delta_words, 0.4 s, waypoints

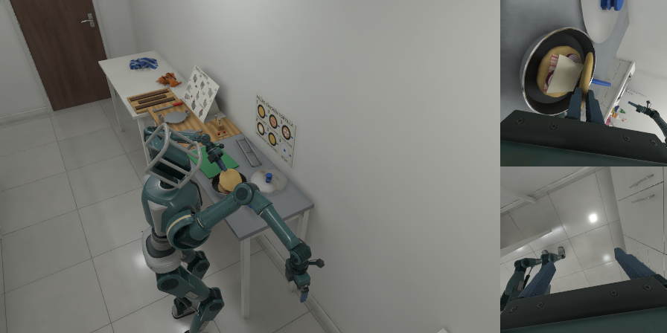R 186 1256 780, 0 100 0, 39 0 -92, 110. L -140 1327 1572, 54 62 -57, 43 -79 -45, 10. Base. Camera 1439, 0 64 77, 100 -1 0

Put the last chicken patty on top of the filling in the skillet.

R right 0 L left 1 down 7 near 1 open 14 B500500500
